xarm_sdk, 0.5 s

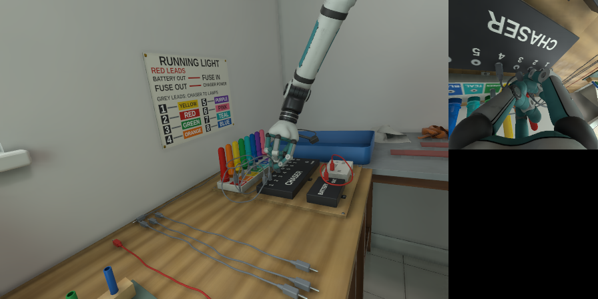R 597 -142 74, 23 39 -89, 47 75 46, 22, tips 0 30 94, 11 -2 143, 10 -6 122, 6 -15 112, -11 -2 143. Base. Camera 308 489 319, 59 -77 -24, -80 -58 -13
arm.set_servo_cartesian([596.8, -142.0, 73.8, 152.9, -0.6, 148.2])
arm.set_gripper_position(121)
arm.move_thumb(0.0, 30.1, 94.3)
arm.move_index(11.3, -1.8, 143.0)
arm.move_middle(10.1, -6.0, 121.5)
arm.move_ring(5.8, -14.8, 111.7)
arm.move_little(-10.9, -1.8, 142.8)
base.move(0.0, 0.0, 0.0)

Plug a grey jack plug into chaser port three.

arm.set_servo_cartesian([600.4, -136.4, 71.2, 153.0, -1.4, 147.7])
arm.set_gripper_position(128)
arm.move_thumb(0.0, 27.6, 100.0)
arm.move_index(-1.7, -1.4, 134.9)
arm.move_middle(6.2, -9.1, 116.5)
arm.move_ring(12.0, -17.2, 100.5)
arm.move_little(2.0, -1.3, 134.7)
base.move(0.0, -0.1, 0.0)
